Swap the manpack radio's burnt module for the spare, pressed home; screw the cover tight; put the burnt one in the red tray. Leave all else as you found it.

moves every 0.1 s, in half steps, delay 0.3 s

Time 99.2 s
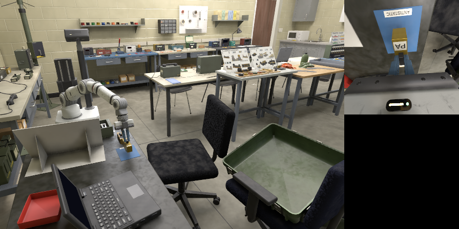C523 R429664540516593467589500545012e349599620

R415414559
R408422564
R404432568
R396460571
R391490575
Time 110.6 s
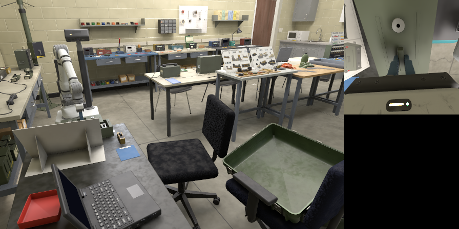C523 R343654595500600500456500590014e296545658

R508522505
hold
R500498500
hold
hold
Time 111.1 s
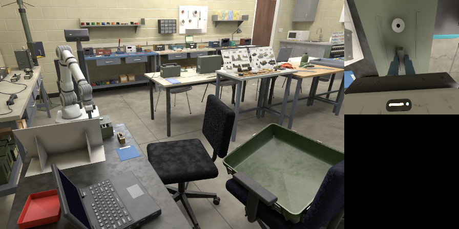C523 R354659600500600500456500590014e302547656

R498504501
R498512501
R500514500
R501512502
R501512502
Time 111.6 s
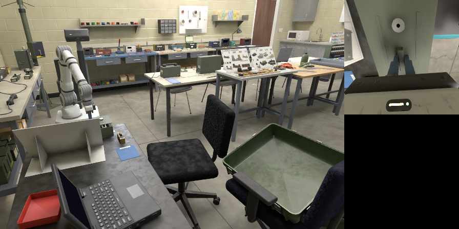C523 R353660600500600500456500590014e302547656

R500512500
R498514501
R498514501
R500508500
hold
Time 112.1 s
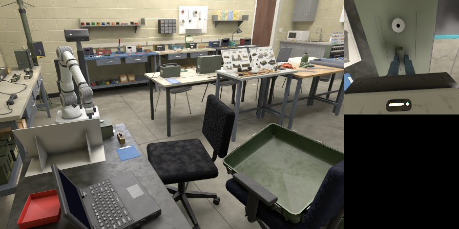C523 R354664600500600500456500590014e304548654

hold
R500502500500500500526
hold
hold
hold
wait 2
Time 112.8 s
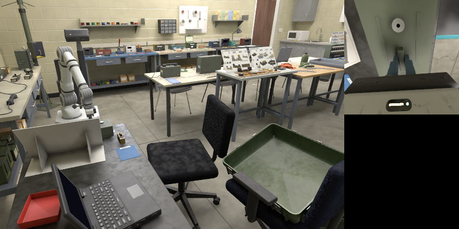C523 R354666600500600500456501590020e305548653

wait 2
R500488500500496500500
R500468500500488500500
R496456500500466500500
R488458496500436500500
R474470488500414500500
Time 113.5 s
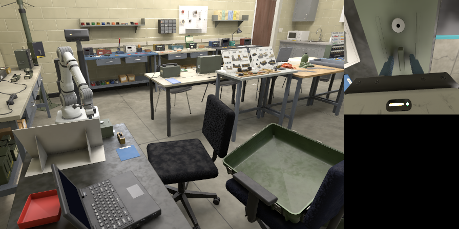C523 R354666600500600500455500589040e304548653

R458486479502404499500
R448498475502402499500
R445504473500402500500
R451504478500412500500
R461502480500430500500
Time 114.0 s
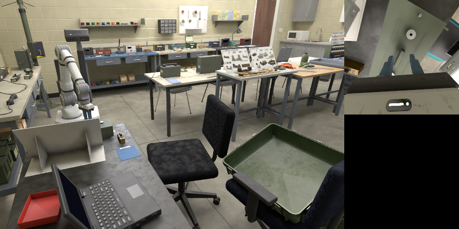C523 R348657597500600500413500550040e299546657

R474500488500454500500
R488500496
R497500499
hold
hold
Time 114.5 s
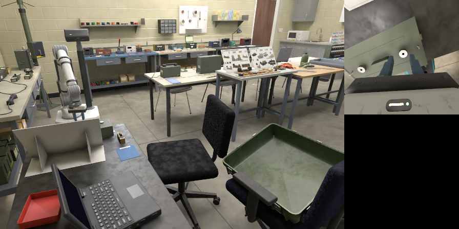C523 R337658592500600501401500483040e296546656

R499518498
R499534498
R499540498
R498534501
R498520501
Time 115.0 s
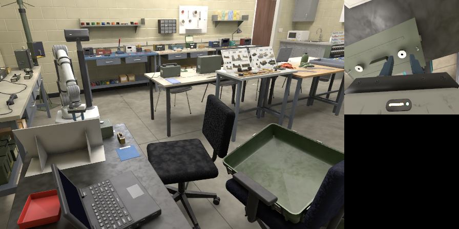C523 R337659591500600500402500481040e296546655

hold
hold
hold
hold
R500500500500500500460
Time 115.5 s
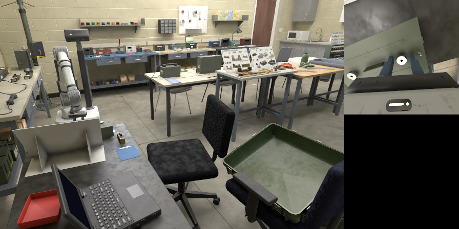C523 R336666591500600500402500481040e298547651

hold
hold
hold
hold
hold
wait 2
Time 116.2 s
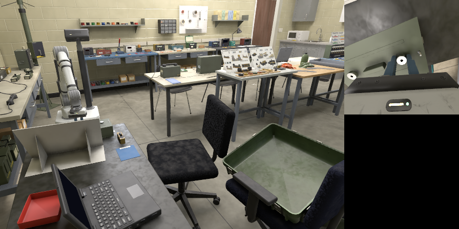C523 R336666591500600500402500481025e298547651

R500486500
R500472500
R500466500
R500472500
R500484500
R500494500
hold
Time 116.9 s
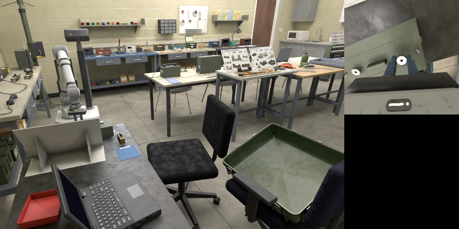C523 R337661591500600500402500481025e297546653

hold
R479498491
R458498479
R449498476
R456502480
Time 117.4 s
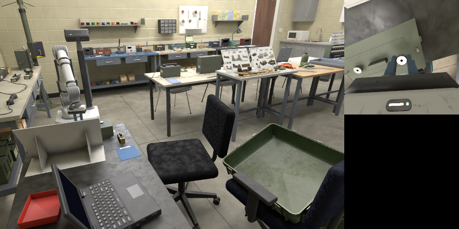C523 R336660591500600500402500481025e296546654

R472508489
R488514496
R497516499
R502518499
R502518499
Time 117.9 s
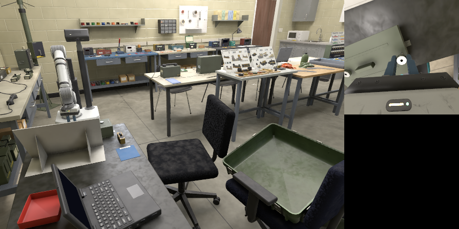C523 R326661586500600500402500481025e293546653

R500518500
R500512500
hold
hold
R500504500500516500500
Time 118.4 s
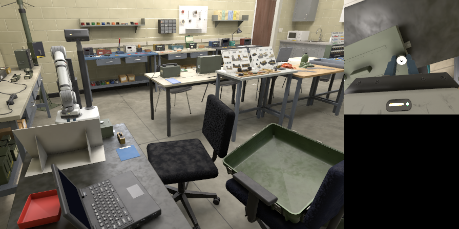C523 R326665586500600500402500481025e294547650

R500504500500536500500
R500504500500568500500
R500504500498594501500
R500504500498606501500
R500504500500608500500
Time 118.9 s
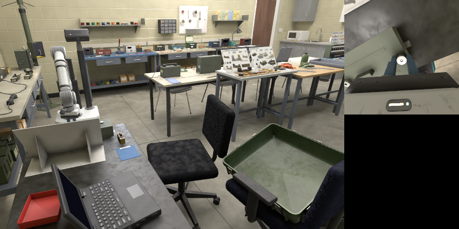C523 R326665586500600500400500499025e295547650

R500504500500610500500
R502504499501610502500
R502504499501610502500
R502504499501610502500
R502504499500610500500
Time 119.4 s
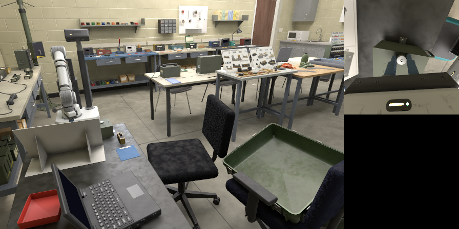C523 R326665586500600500441500581025e294547650

R502504499500610500500
R502504499500610500500
R502504499501610502500
R502504499501610502500
R502504499499610503500
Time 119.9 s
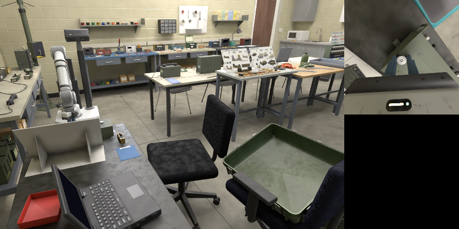C523 R326665586500600500534500594025e294547650

R502504499498610501500
R502504499498610501500
R502504499500610500500
R502504499500610500500
R502504499500610500500
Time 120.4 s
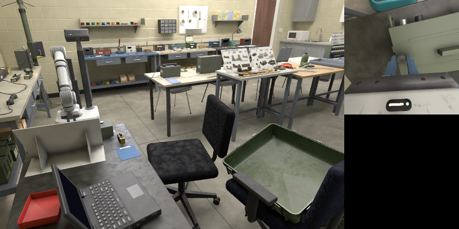C523 R326665586500600500597500524025e295547650

R500504500501610502500
R500504500501610502500
R500504500501610502500
R500504500501610502500
R500502500501610502500
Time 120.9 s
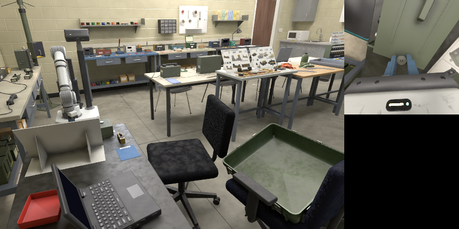C523 R326666586500600500574500432025e294547650

R500502500501610502500
R500502500501610502500
R500502500501610502500
R500502500501604502500
R500502500500582500500
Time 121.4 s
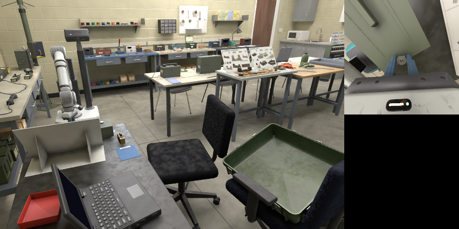C523 R326666586500600500484500401025e294547650

R500502500500554500500
R500502500500528500500
hold
hold
R500502500501500502515
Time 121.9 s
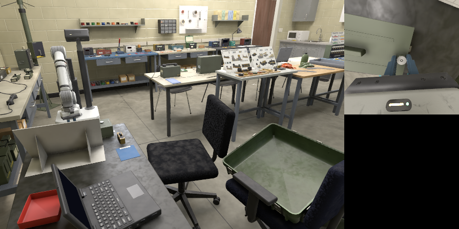C523 R326666586500600500424500435025e294547650

R500502500501500502508
R500502500500500500500
hold
R500500500500498500500
R501498502500484500500
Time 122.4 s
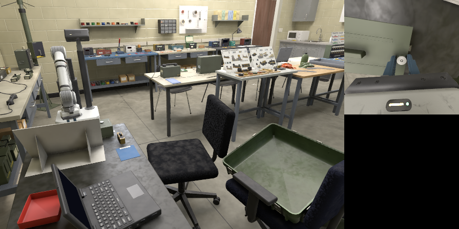C523 R326666586500600500422500437032e295547650

R501496502500464500500
R501496502500432500500
R500500500500406500500
R500500500499394498500
R500500500501392497500
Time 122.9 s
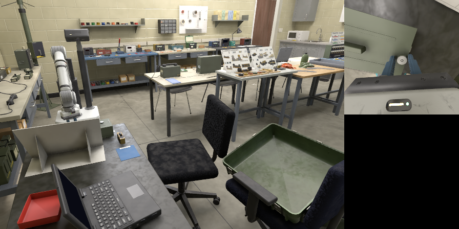C523 R326665586500600500435500424033e295547650

R500500500500390500500
R500500500500390500500
R500500500500390500500
R499500498501390497500
R500500500502390499500
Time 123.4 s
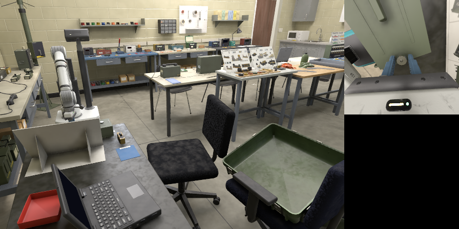C523 R326666586500600500525500403033e295547650

R498498501500392500500
R500500500500390500500
R500500500501390497500
R500500500502390499500
R500498500500392500500
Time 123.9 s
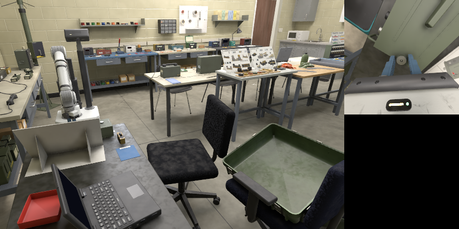C523 R326665586500600500595500468033e295547650

R500500500500390500500
R500500500499390498500
R500500500499390498500
R500500500500390500500
R500500500500390500500
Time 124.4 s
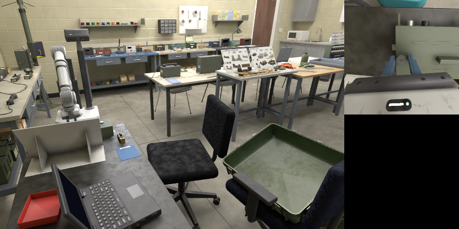C523 R326666586500600500579500562033e295547650

R500500500502392499500
R498500501502392499500
R500500500500390500500
R501500502499390498500
R501498502499394498500
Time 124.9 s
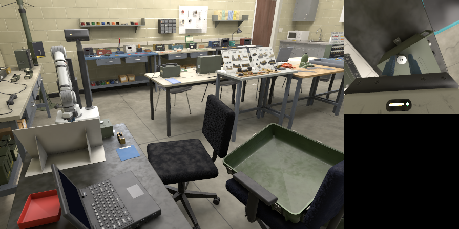C523 R326666586500600500492500600033e295547650

R500500500500418500500
R500500500500446500500
R500500500500474500500
hold
hold
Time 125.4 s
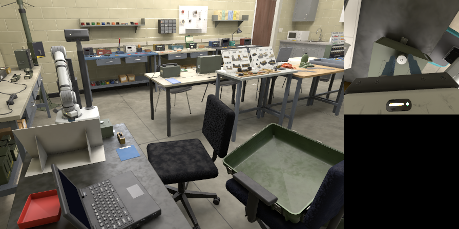C523 R326666586500600500419500558033e295547650

hold
R500500500500500500468
hold
hold
hold
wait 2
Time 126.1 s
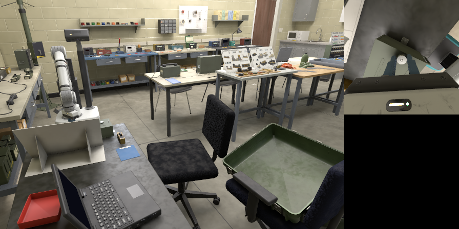C523 R326666587500600500415500552026e295547650

R500500500500508500500
R500500500500524500500
R500500500500552500500
R500500500500582500500
R500500500500602500500
R500500500500608500500
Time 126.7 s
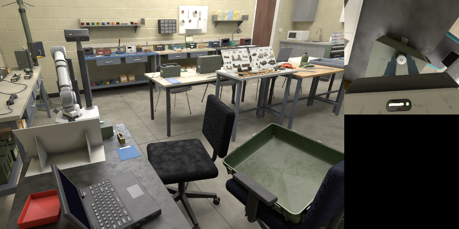C523 R326666587500600500419500558025e295547650

R500500500501610502500
R500500500501610502500
R500500500499610503500
R498500501501610502500
R499500503501610502500
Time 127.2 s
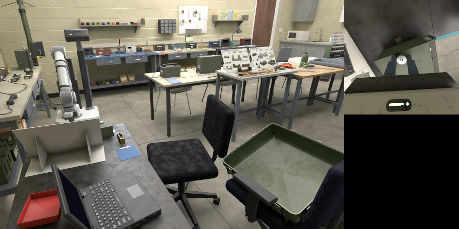C523 R326666586500600500492500600025e294547650

R499500503500610500500
R501500502501608502500
R501500502501608502500
R501500502501610502500
R501500502500610500500
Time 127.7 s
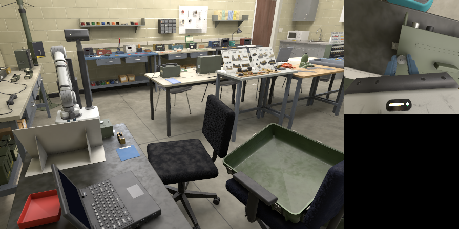C523 R326666586500600500579500561025e294547650

R501500504501610502500
R501500504501610502500
R501500504501610502500
R503500503501610502500
R503500503501610502500
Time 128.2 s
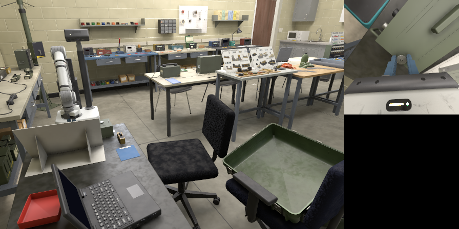C523 R326666586500600500594500467025e294547650

R503500503500610500500
R503498501500610500500
R503498501500610500500
R503498501500610500500
R503498501500610500500
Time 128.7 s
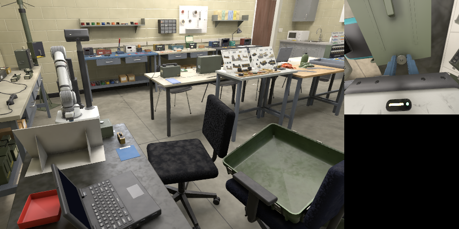C523 R326666586500600500524500403025e294547650

R503498501501594502500
R502498499501568502500
R502498499500540500500
hold
hold
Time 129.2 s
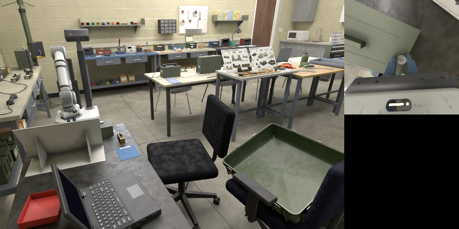C523 R326666586500600500435500424025e294547650

hold
R502498499500500500515
R502498499500500500507
hold
hold
hold
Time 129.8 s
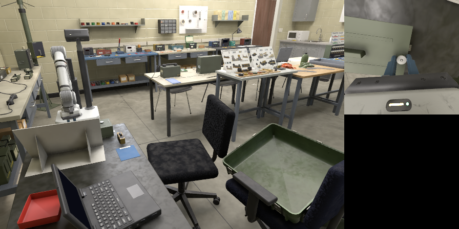C523 R326666586500600501422500437025e295547650

hold
R500500500500490500500
R500500500500476500500
R500500500499450498500
R500500500499418498500
R500500500500398500500
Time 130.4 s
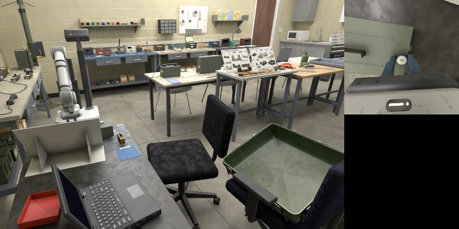C523 R326666586500600500424500435032e295547650

R500500500500392500500
R500500500499390498500
R500500500499390498500
R500500500500390500500
R500500500502390499500
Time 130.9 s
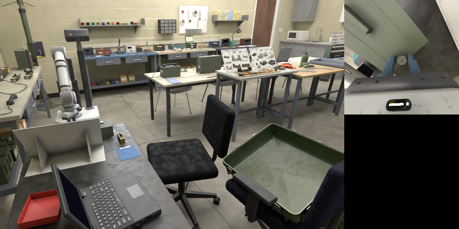C523 R326666586500600500485500401032e295547650

R500500500502390499500
R500500500500392500500
R500500500500392500500
R500498500500390500500
R500498500501390497500
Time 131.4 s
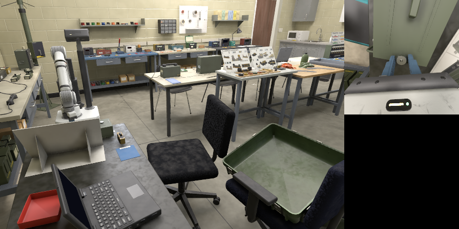C523 R326666586500600500575500434032e295547650

R501500502501390497500
R498500501500390500500
R500500500500390500500
R500500500500390500500
R500500500500390500500
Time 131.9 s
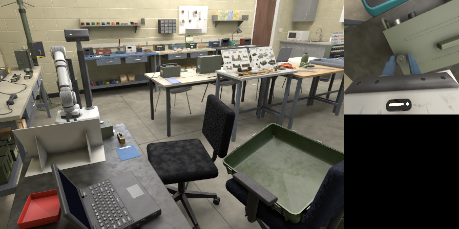C523 R326666586501600500596499526032e294547650

R500500500500390500500
R500498500501392497500
R500500500501392497500
R500500500500390500500
R500500500500390500500
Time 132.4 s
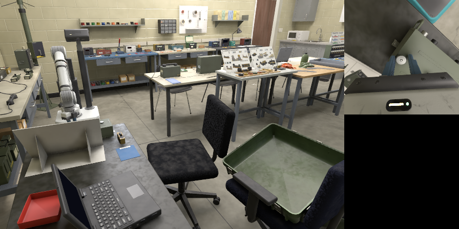C523 R326666586500600500530500595032e295547650

R500500500500390500500
R498500501499406498500
R500500500499432498500
R500498500500460500500
hold
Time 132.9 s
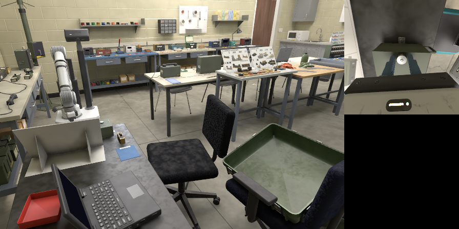C523 R326666586500600500437500578032e295547650

hold
hold
R500500500500500500468
hold
hold
hold
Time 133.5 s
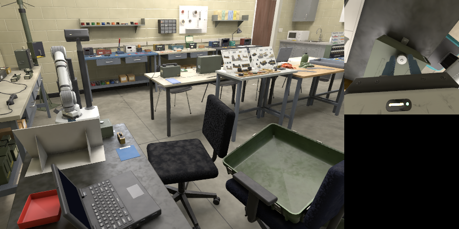C523 R326666586500600500415500552032e295547650

R500500500500510500500
R500500500500524500500
R500502500500550500500
R500502500500582500500
R500502500500602500500
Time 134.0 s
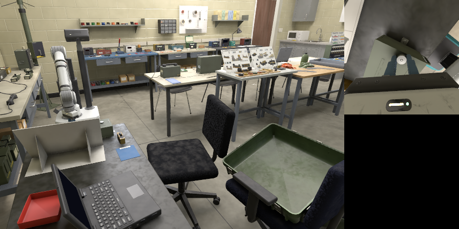C523 R326666586500600500416500554025e295547650

R500502500500610500500
R500502500499610503500
R500500500499610503500
R500500500500610500500
R500500500500610500500
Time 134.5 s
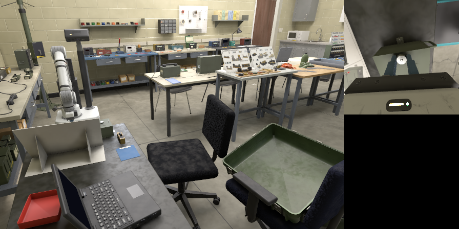C523 R326666586500600500473500596025e295547650

R501500502500610500500
R501500502501610502500
R501500502501610502500
R501500502500610500500
R501500502498610501500
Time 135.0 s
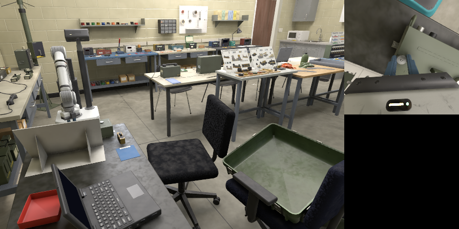C523 R326666586500600500566500575025e295547650

R501500502501610502500
R501500502501610502500
R501500502500610500500
R501500502498608501500
R503500501501608502500
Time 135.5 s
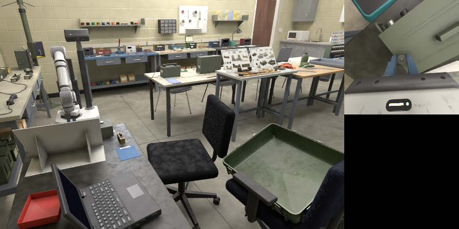C523 R326666586500600500599500486025e295547650

R503500501501610502500
R503500501500610500500
R503500501500610500500
R503500501500610500500
R503500501500610500500
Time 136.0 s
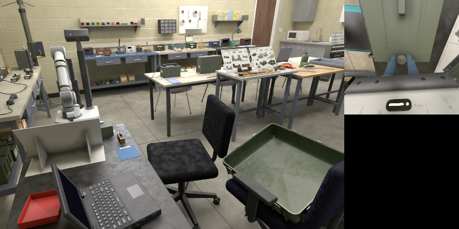C523 R326666586500600500543500410025e295547650

R503500501500610500500
R503500501500594500500
R503500501501568502500
R502500499501540502500
hold
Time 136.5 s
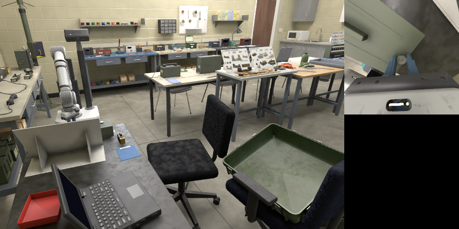C523 R326666586500600500448500415025e294547650

hold
hold
R502500499500500500515
R502500499500500500508
hold
hold
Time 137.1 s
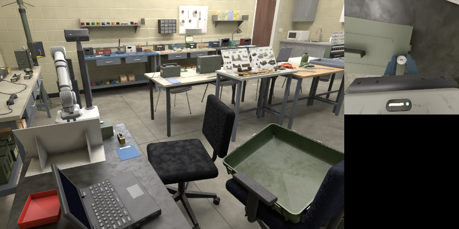C523 R326666586500600501422500437025e295547650

R500500500499490498500
R500500500499476498500
R500500500500450500500
R500500500500418500500
R500500500500398500500
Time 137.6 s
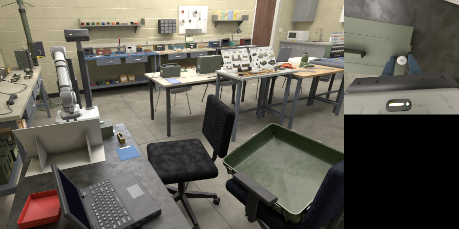C523 R326666586500600500424500436033e295547650

R498498501499392498500
R500498500499390498500
R500500500500390500500
R500500500500390500500
R500500500502390499500
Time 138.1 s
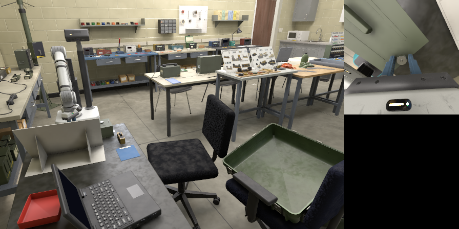C523 R326666586500600500485500401033e295547650

R500500500502390499500
R500500500500390500500
R501500502499390498500
R500498500501390497500
R500500500502392499500
